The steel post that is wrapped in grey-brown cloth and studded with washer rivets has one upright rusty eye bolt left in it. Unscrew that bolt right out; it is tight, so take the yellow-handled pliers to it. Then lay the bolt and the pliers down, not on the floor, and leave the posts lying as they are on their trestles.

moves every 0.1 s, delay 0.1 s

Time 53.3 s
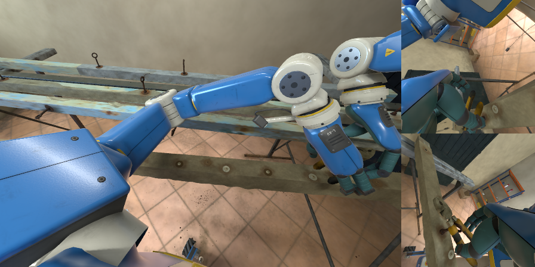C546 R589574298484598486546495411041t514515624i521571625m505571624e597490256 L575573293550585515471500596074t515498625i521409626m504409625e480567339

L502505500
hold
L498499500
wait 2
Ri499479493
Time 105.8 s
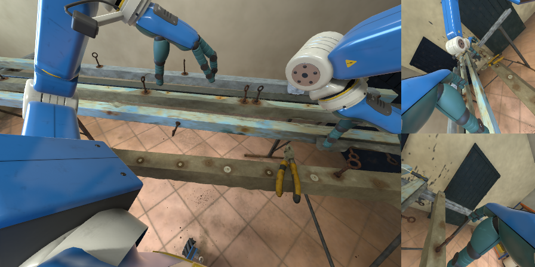C546 R591562298531594488575468442096t515487623i521606624m504607625e586482255 L497539332508598518400509498096t515513623i521394624m504393625e414553327

hold
hold
hold
Rt501501500i500501500
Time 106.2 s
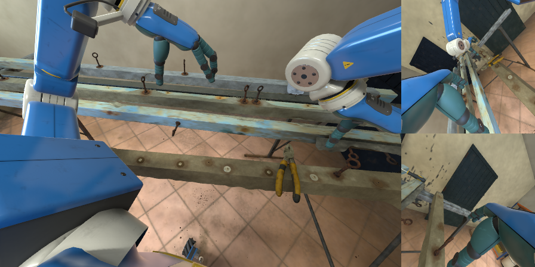C546 R591562298532594487574467441096t515487623i521606624m504607625e586483256 L497539332508598518400509498096t515513623i521394624m504393625e414553328

Rt516507502i501507497m500503500
Rt547537498i503520490m500516497
Rt559568481i504529481m500529491
Rt541590461i505532475m500538482
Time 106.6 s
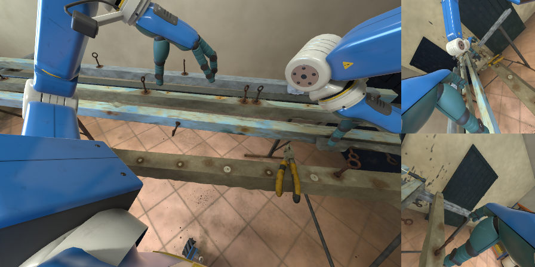C546 R591562298532594487574467441096t533495625i522611622m504611625e586483255 L497539332508598518400509498096t515513623i521394624m504393625e414553328

Rt500585454m500530481
Ri502511488m500514489
Rt479527484i501503496m500506494
Rt490506498i497493507m500495505
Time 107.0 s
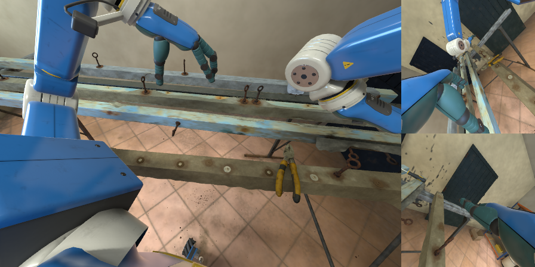C546 R591562298532594487574467441042t573587585i526639602m504649607e586483255 L497539332508598518400509498096t515513623i521394624m504393625e414553328

Rt495489508i491463523m500459520
Rt490473512i491431525m500411508
Rt479460508i495421514m502404470
Rt469454498i499446503m503435450
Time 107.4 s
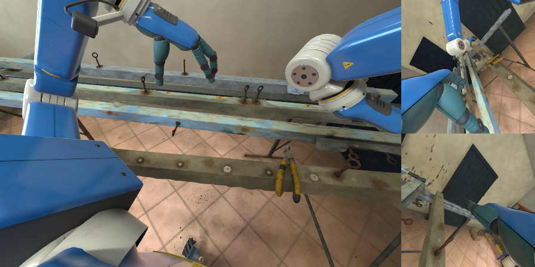C546 R591562298532594487574467441001t554591585i518607623m503608625e586483255 L497539332508598518400509498096t515513623i521394624m504393625e414553328

Rt476467493i500475497
Rt484481494i500493498
Rt494494497i500497499m500499495
Rt496497498i501494498m500500498
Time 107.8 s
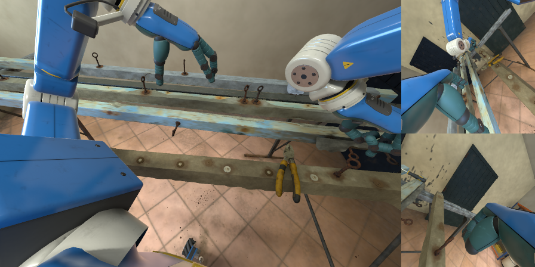C546 R591562298532594487574467441000t525547582i517554626m506544576e586483255 L497539332508598518400509498096t515513623i521394624m504393625e414553328

hold
Ri500496499
Ri500497499
Ri500499500
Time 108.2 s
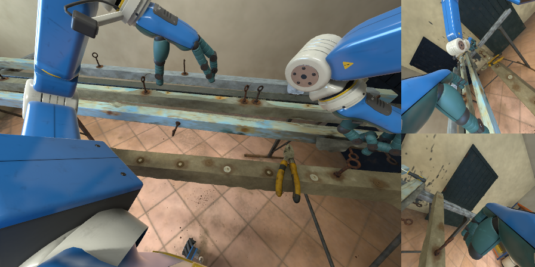C546 R591562298532594487574467441000t521545580i517548624m506544574e586483255 L497539332508598518400509498096t515513623i521394624m504393625e414553328

Ri500501500
hold
hold
hold
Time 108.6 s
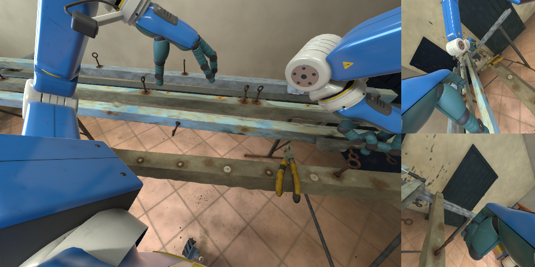C546 R591562298532594487574467441000t521544580i518546624m506544574e586483255 L497539332508598518400509498096t515513623i521394624m504393625e414553328

Ri500502501
hold
hold
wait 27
R502510498e498503505
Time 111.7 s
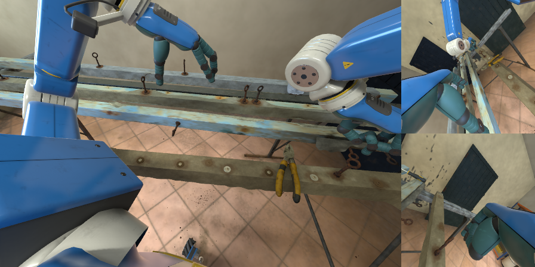C546 R591562298532594487574467441000t521544580i518548625m506544574e586483255 L497539332508598518400509498096t515513623i521394624m504393625e414553328

R503522498
R502527498
R501525499
R500521499
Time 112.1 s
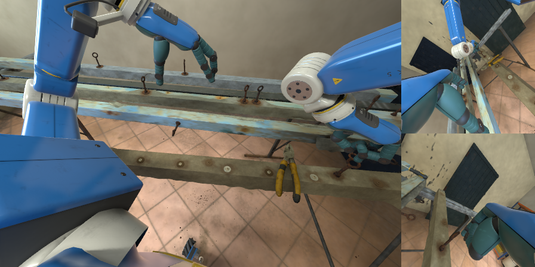C546 R592570298532594487574466441000t521544580i518548625m506544574e586485259 L497539332508598518400509498096t515513623i521394624m504393625e414553328

R501516498
R502511496
R506507494
R513503494
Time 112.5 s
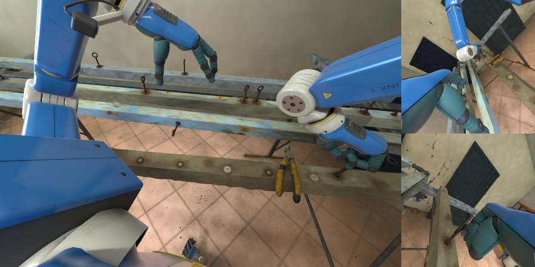C546 R592577298532594487574467441000t521544580i518548625m506544574e586489262 L497539332508598518400509498096t515513623i521394624m504393625e414553328

R520499497i499501500
R521498506
R516498515
R502499520i499502501e492506511
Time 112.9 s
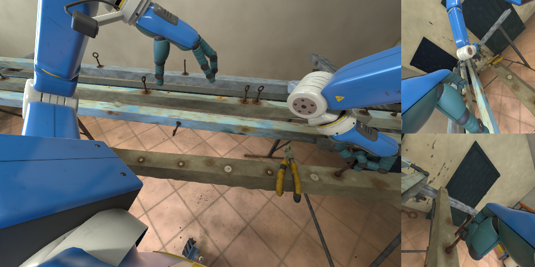C546 R599577299532594487574467441000t521544580i517548624m506544574e590489261 L497539332508598518400509498096t515513623i521394624m504393625e414553328

R489499517e487505513
R479498506e487501508
R478498493e492497502
R486498481i500499500e498494495
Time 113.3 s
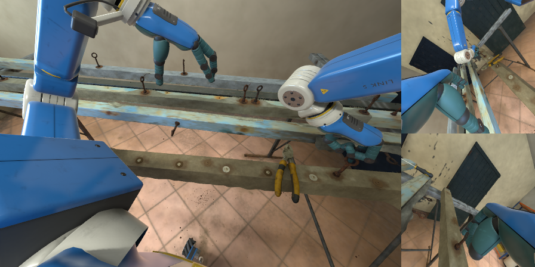C546 R595577304532594487574467441000t521544580i517551626m506544574e585491264 L496539332508598518400509498096t515513623i521394624m504393625e413553328

R498497474i500499500e505492490
R513497478e511495488
R523498488i499503501e513498491
R525500503e509504498
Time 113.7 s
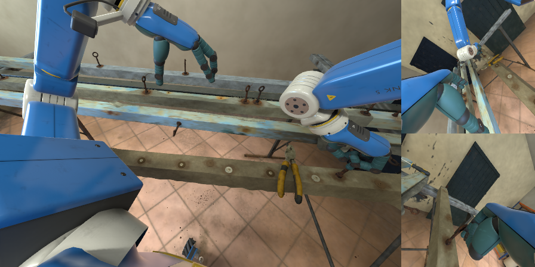C546 R595576297533594487574466442000t521544580i518544623m506544574e588488261 L497539332509598518400509498096t515513623i521394624m504393625e415553328

R519500515i499504501e503507505
R503500520e495508511
R488499518e489506513
R478498505i499501500e488501509
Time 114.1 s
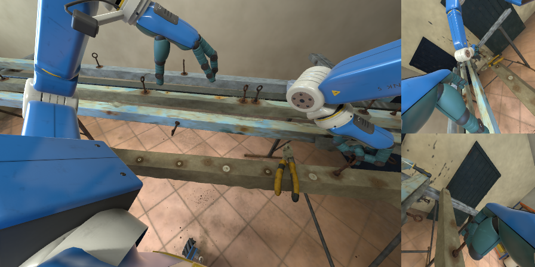C546 R598577303532594487574467441000t521544580i517548625m506544574e588490262 L497539332508598518400509498096t515513623i521394624m504393625e413553328

R477497492
R486497481i499503501
R499498476
R515498480
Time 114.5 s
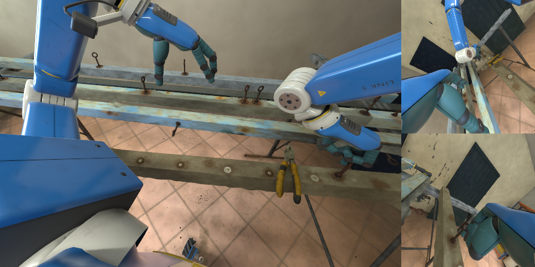C546 R592577300532594487574466442000t521544580i517546624m506544574e586490263 L497540332509598518400509498096t515513623i521394624m504393625e414554327

R524499490
R524499504i499504501
R516500516
R501499520
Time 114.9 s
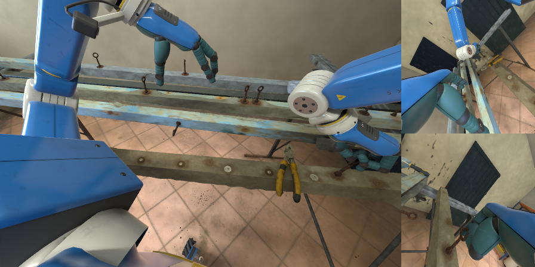C546 R599576299532594487574467441000t521544580i517550625m506544574e590489261 L497539332508598518400509498096t515513623i521394624m504393625e414553328

R487499517
R479498505
R478498493
R487497481e496492494
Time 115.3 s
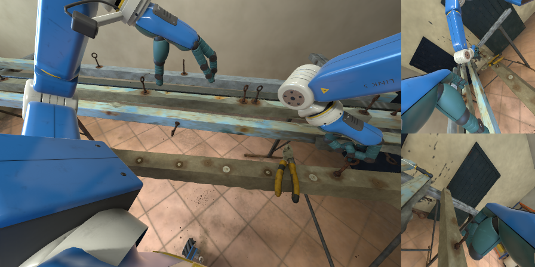C546 R594577304532594487574467441000t521544580i517548624m506544574e586491264 L496540332508598518400509498096t515513623i521394624m504393625e413554327

R499498475
R514498479i499504501
R523499489
R524499504
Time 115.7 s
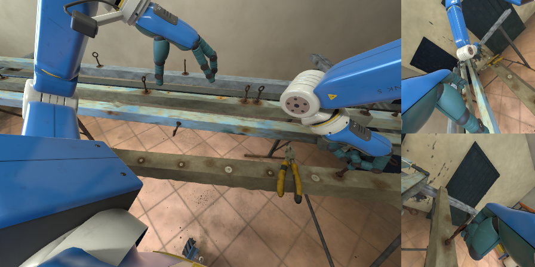C546 R594576297532594487574467442000t521544580i518545624m506544574e588488261 L497539332509598518400509498096t515513623i521394624m504393625e415553327

R517500516
R503500521i499505501
R489499518
R479498506i499504501
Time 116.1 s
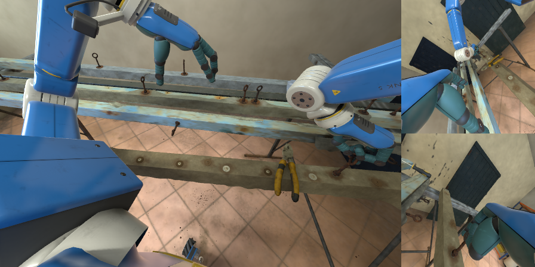C546 R598576303532594487574467441000t521544580i517549625m506544574e588490262 L497539332508598518400509498096t515513623i521394624m504393625e413553328

R477497493
R487497481
R499498476
R505498481e504494491
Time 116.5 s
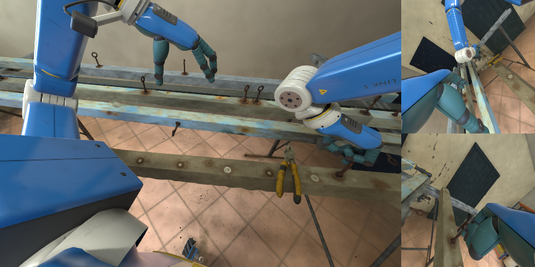C546 R592576301532594487574466442000t521544580i517547624m506544574e586490263 L496539332508598517400509498096t515513623i521394624m504393625e414553327

R506499489e501497496
Re499499499
Ri499506501
hold
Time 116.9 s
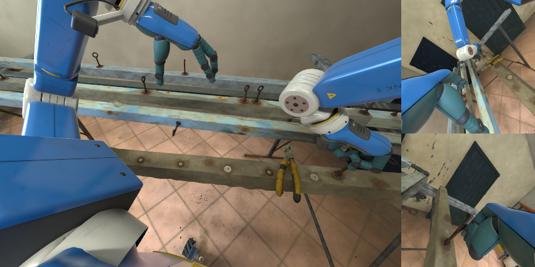C546 R593576297532594487574467441000t521544580i517548624m506544574e587488261 L497539332508598518400509498096t515513623i521394624m504393625e414553328

Ri499506501
hold
Ri499506501
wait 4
R502499499
hold
hold
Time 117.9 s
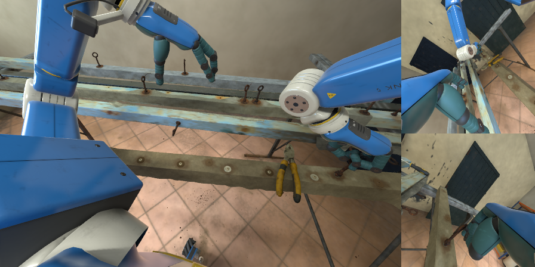C546 R593576297532594487574467441000t521544580i517549625m506544574e587488261 L497539332508598518400509498096t515513623i521394624m504393625e414553328

hold
hold
Ri499506501
hold
Ri499506501
Ri499506501
Ri499507501
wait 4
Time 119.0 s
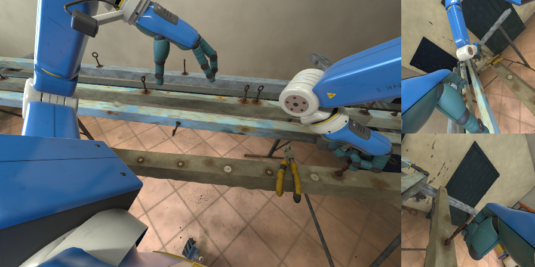C546 R593576297532594487574467441000t521544580i517550625m506544574e587488261 L497539332508598518400509498096t515513623i521394624m504393625e414553328

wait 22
Ri499507501
hold
hold
Ri499506501
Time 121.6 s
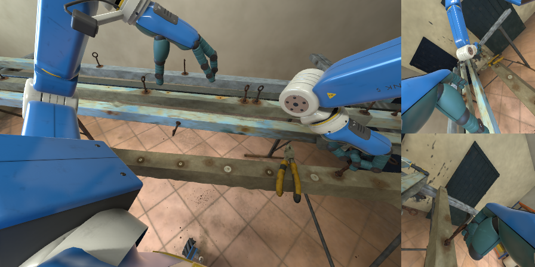C546 R593576297532594487574467441000t521544580i517550625m506544574e587488261 L497539332508598518400509498096t515513623i521394624m504393625e414553328

Ri499506501
hold
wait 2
R511499498i499505501
R519499499
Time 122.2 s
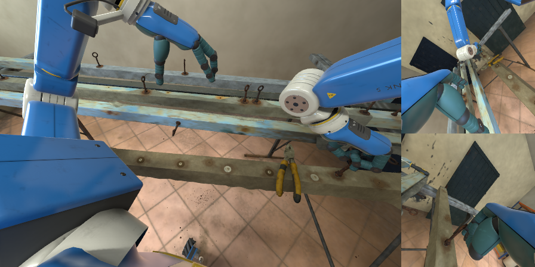C546 R593576298532594487574467441000t521544580i517551625m506544574e587488261 L497539332508598518400509498096t515513623i521394624m504393625e414553328

R521499506
R514499515
R500499518
R486499515i499503500
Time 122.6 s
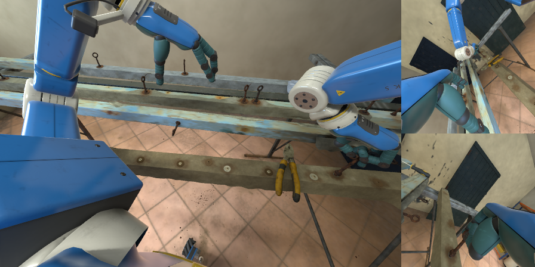C546 R599576301532594487574467441000t521544580i516552626m506544574e589489261 L497539332508598518400509498096t515513623i521394624m504393625e414553328

R478499503i500501500
R478498489
R489498478i500501500
R501498473
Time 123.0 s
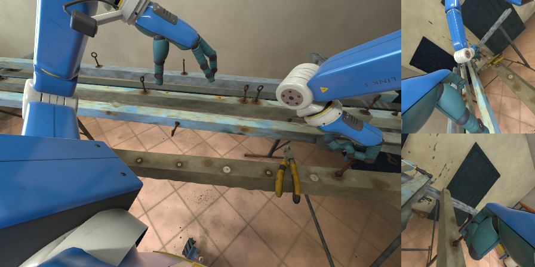C546 R592576302532594487574467442000t521544580i518548624m506544574e585490263 L496539332508598517400509498096t515513623i521394624m504393625e413553327

R516497480e510495489
R525498492i498507502e510499493
R523499508i498508502e505504502
R514501520i498508502e498508510
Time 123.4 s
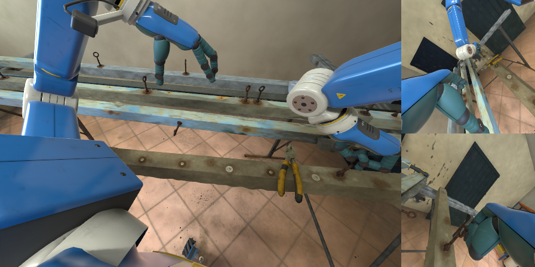C546 R598575298533594487574466441000t521544580i517549625m506544574e590488260 L497539332509598518400509498096t515513623i521394624m504393625e416553329

R496501520
R482499513500500500500
R476497497i499502500
R479497483
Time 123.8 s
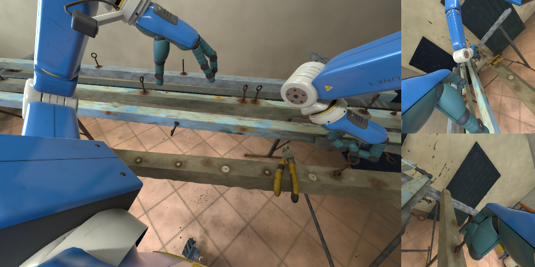C546 R595576304532594487574467441000t521544580i516553626m506544574e585490263 L496539332508598518400509498096t515513623i521394624m504393625e413553327

R493497474i499502500
R507497474
R521498485i498507501
R526500499i498508502
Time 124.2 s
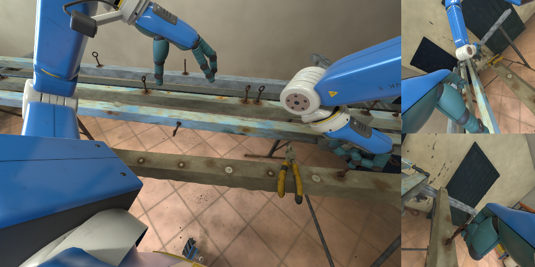C546 R594575297532594487574467442000t521544580i517547624m506544574e589488260 L497539332509598518400509498096t515513623i521394624m504393625e415553327

R520501514i498509502
R507500522
R489499517
R477498506
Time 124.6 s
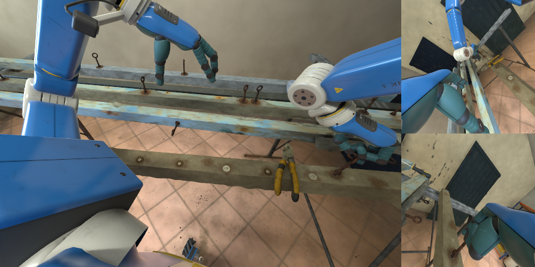C546 R598575303531594487574467441000t521544580i516553626m506544574e588490262 L497539332508598518400509498096t515513623i521394624m504393625e413553328

R476498490e489495502
R484497478i499502500
R500497473
R515498477
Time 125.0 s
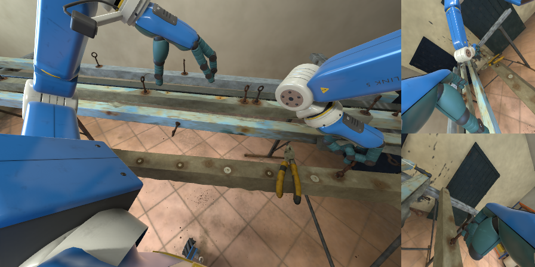C546 R592575300532594487574467442000t521544580i517548625m506544574e586489262 L496540332509598517400509498096t515513623i521394624m504393625e414553327

R525499491i498508502
R526500506
R514500517i498508501
R498500520
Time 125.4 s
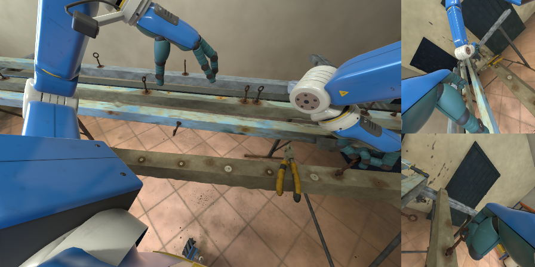C546 R599575300532594487574467441000t521544580i516552626m506544574e590488260 L497539332508598518400509498096t515513623i521394624m504393625e414553329

R483499512i499503500
R475498500
R480497485
R491497475i499502500
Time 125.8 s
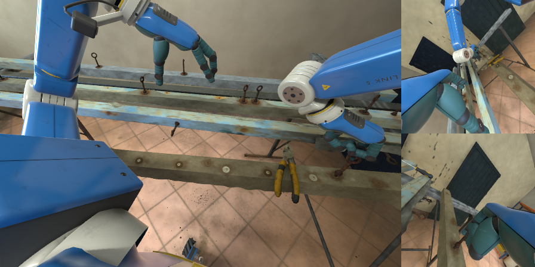C546 R593575303532594487574467441000t521544580i517550625m506544574e586490263 L496540332508598517400509498096t515513623i521394624m504393625e413553327

R507497475e506492488
R520498482i499506501
R525499497
R523500511i498508502
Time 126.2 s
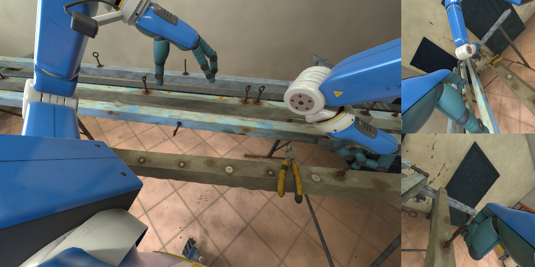C546 R596574297532594487574467441000t521544580i517547624m506544574e590487260 L497539332509598518400509498096t515513623i521394624m504393625e416553328

R510501520i498507501
R493500519
R479498508
R476497494i499503500
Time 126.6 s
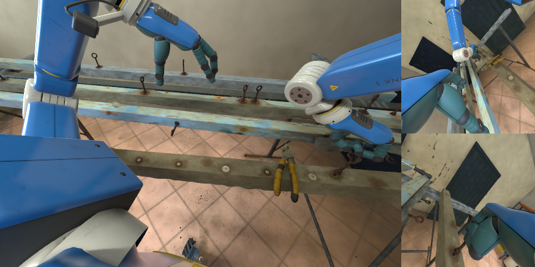C546 R597575303531594487574467441000t521544580i516553626m506544574e587490263 L497539332508598518400508498096t515513623i521394624m504393625e413553328

R485497481i499502500
R496497474
R504498479
R506499487i498508501
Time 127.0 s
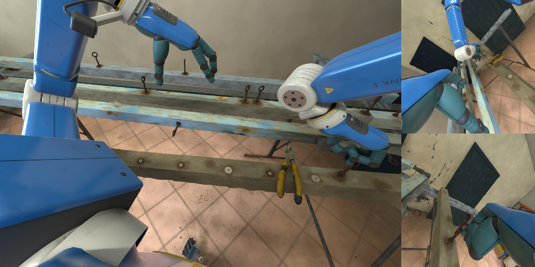C546 R593574298532594487574467442000t521544580i517548624m506544574e588488261 L497539332509598517400509498096t515513623i521394624m504393625e415553327

hold
Ri498508501
hold
hold
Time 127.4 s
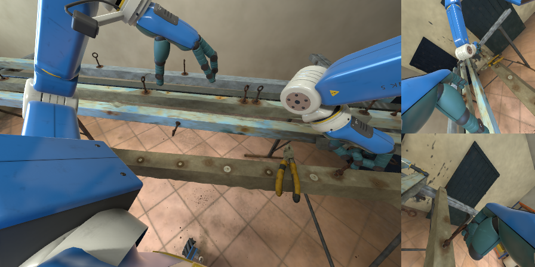C546 R593574297532594487574467441000t521544580i517550625m506544574e588488260 L497539332508598518400509498096t515513623i521394624m504393625e414553328

hold
Ri499506501
hold
Ri499505501
hold
R507499498
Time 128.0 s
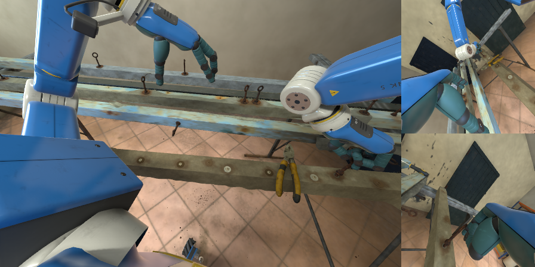C546 R593574298532594487574467441000t521544580i517551625m506544574e588488260 L497539332508598518400509498096t515513623i521394624m504393625e414553328

R516499498i499504500
R520499503
R518499512e501505504
R506499518
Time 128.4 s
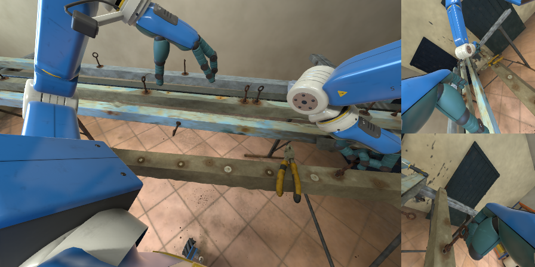C546 R597574298532594487574467441000t521544580i517551625m506544574e590488259 L497539332508598518400509498096t515513623i521394624m504393625e414553328

R491499518
R480499508
R477498494i500501500
R485498482
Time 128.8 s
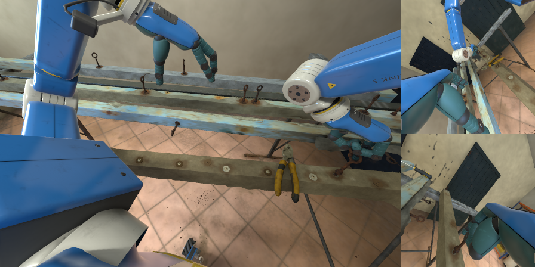C546 R596574304532594487574467441000t521544580i516552626m506544574e586490263 L497539332508598518400509498096t515513623i521394624m504393625e413553328

R497498474i499503500
R511497477
R523498487
R525499502
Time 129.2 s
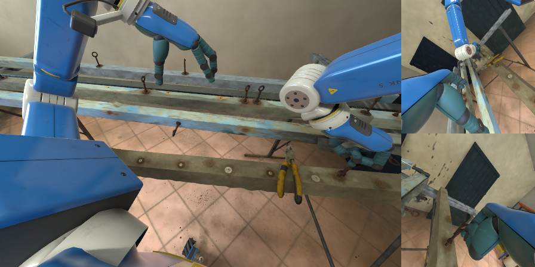C546 R594574298532594487574467442000t521544580i518545624m506544574e589487259 L497539332509598517400509498096t515513623i521394624m504393625e415553327

R519500517i498508502
R503501521i499507501
R486500517e486504514
R477498503e485499508
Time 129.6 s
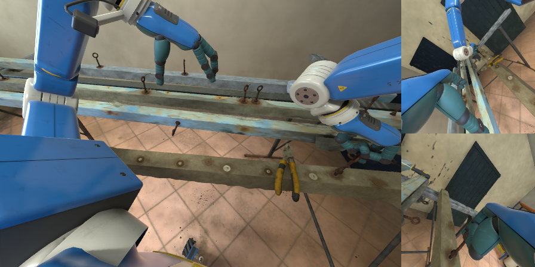C546 R599574302532594487574467441000t521544580i517550625m506544574e589490262 L497539332508598518400509498096t515513623i521394624m504393625e414553329

R477497488i499503500
R488497477i499502500
R503497473
R518498481i499507501
